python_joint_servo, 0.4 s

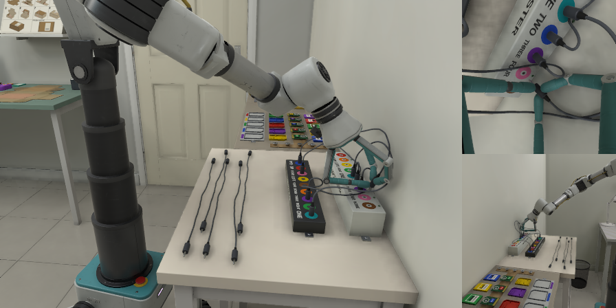R joints 66 28 -104 78 31 -46 69, 765 -119 81, 59 4 -80, 78 21 59, 10, tips 0 -13 166, 9 4 167, -10 5 166. Torso joints 514. Base. Camera 611 -817 426, -24 90 -38, 97 25 0
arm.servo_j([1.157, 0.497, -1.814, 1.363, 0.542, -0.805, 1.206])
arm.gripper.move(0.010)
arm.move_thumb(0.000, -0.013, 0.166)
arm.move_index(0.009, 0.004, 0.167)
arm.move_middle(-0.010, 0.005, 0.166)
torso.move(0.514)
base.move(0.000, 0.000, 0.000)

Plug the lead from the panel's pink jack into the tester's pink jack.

arm.servo_j([1.146, 0.488, -1.814, 1.344, 0.539, -0.795, 1.204])
arm.gripper.move(0.000)
arm.move_thumb(0.000, -0.005, 0.162)
arm.move_index(-0.002, -0.001, 0.161)
arm.move_middle(-0.001, 0.000, 0.161)
